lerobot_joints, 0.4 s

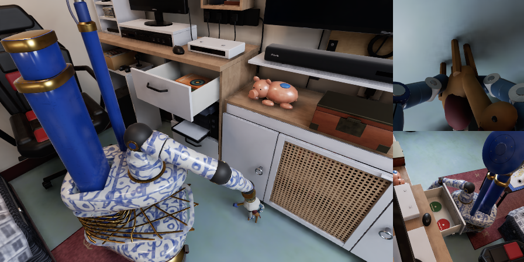R joints 19 111 41 57 -105 28 6, 595 38 66, 26 -1 -97, 52 84 13, 27, tips 0 -20 146, 17 13 145, -19 15 145. Torso joints 149. Camera 258 -631 1200, 4 80 -60, 100 -8 -5
{"j1.pos": 19.2, "j2.pos": 110.9, "j3.pos": 40.5, "j4.pos": 57.2, "j5.pos": -104.9, "j6.pos": 28.1, "j7.pos": 5.8, "grip.pos": 19, "thumb_x.pos": 0.0, "thumb_y.pos": -19.5, "thumb_z.pos": 146.3, "index_x.pos": 16.8, "index_y.pos": 12.6, "index_z.pos": 144.6, "middle_x.pos": -19.0, "middle_y.pos": 14.7, "middle_z.pos": 145.4, "t1.pos": 148.5}

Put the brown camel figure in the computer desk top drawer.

{"j1.pos": 24.4, "j2.pos": 100.0, "j3.pos": 39.4, "j4.pos": 75.0, "j5.pos": -110.9, "j6.pos": 31.8, "j7.pos": 17.2, "grip.pos": 8, "thumb_x.pos": 0.0, "thumb_y.pos": -5.7, "thumb_z.pos": 139.4, "index_x.pos": 9.6, "index_y.pos": 4.5, "index_z.pos": 140.6, "middle_x.pos": -7.2, "middle_y.pos": 0.3, "middle_z.pos": 137.5, "t1.pos": 147.7}
